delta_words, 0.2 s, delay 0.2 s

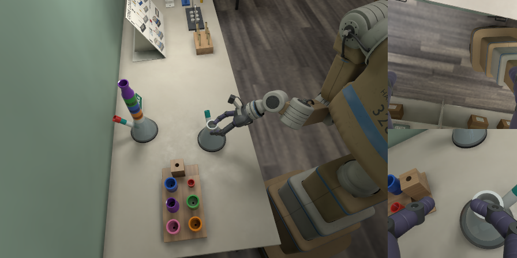R 44 714 445, -77 64 2, 25 27 93, 41, tips 0 -29 146, 0 29 146. L 377 362 -284, 0 100 0, -34 0 94, 126, tips 0 75 146, 0 -74 147. Base. Camera 888, -4 85 52, 100 5 0

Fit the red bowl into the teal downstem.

R left 39 down 18 near 87 tipaway 8 ccw 15 open 1t500500500i500500500 L up 1 away 1 tipaway 0 B500500500
